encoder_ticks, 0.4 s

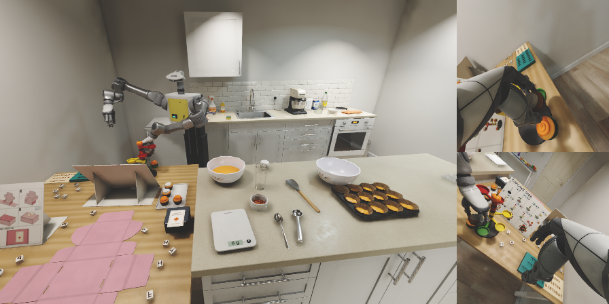R joints 114 91 -109 127 93 -41 24, 582 -292 378, 0 0 -100, 82 57 0, 74, tips 11 6 134, 26 95 135, 7 96 135, -11 44 71. L joints 77 47 -93 123 44 -44 54, 543 -14 158, -2 -1 -100, -55 84 0, 45, tips 14 -20 134, 26 -80 135, 7 -81 136, -11 -44 66. Torso joints 772. Base. Camera 1552 1125 779, -83 -37 -41, -40 92 -1
3344,3081,810,3494,3109,1581,2325,74,11,6,134,26,95,135,7,96,135,-11,44,71,2921,2582,993,3444,2547,1548,2665,45,14,-20,134,26,-80,135,7,-81,136,-11,-44,66,772,0,0,2048

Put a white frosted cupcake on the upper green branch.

3345,3082,810,3496,3108,1581,2327,74,11,6,134,26,96,135,7,96,135,-11,43,71,2924,2498,997,3339,2556,1552,2652,29,12,-24,133,25,-79,135,7,-79,135,-11,-44,66,772,0,0,2048
